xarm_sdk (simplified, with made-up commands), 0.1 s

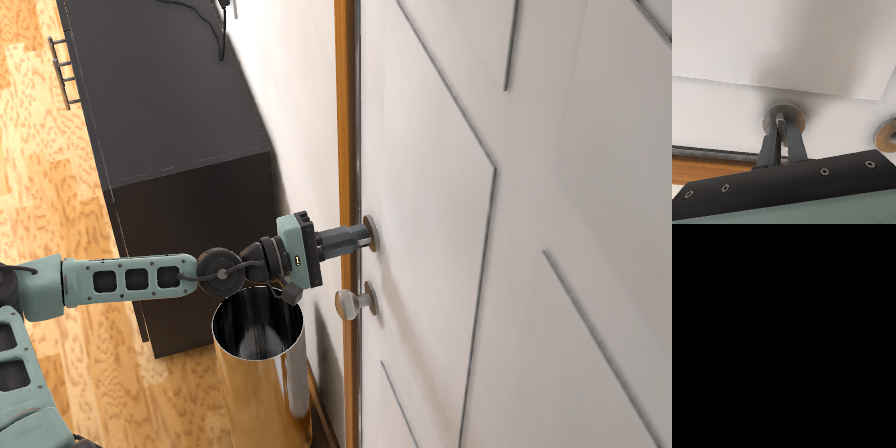R 824 -206 1100, 71 -71 0, -24 -24 -94, 10. Camera -153 -697 2373, 58 32 -75, 46 -89 -2
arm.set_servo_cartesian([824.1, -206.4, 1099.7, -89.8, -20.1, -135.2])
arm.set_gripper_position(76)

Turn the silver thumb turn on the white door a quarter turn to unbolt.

arm.set_servo_cartesian([823.1, -207.2, 1098.5, -90.2, -3.1, -135.1])
arm.set_gripper_position(0)
